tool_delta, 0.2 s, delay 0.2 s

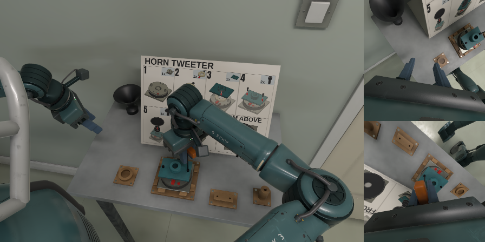R -11 581 390, 0 100 0, -80 0 -61, 15. L -280 536 483, 31 93 20, 55 0 -84, 47. Base. Camera 709, -3 74 67, 100 5 0

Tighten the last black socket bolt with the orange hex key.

R500500509500500500485 L500500500 B500500500
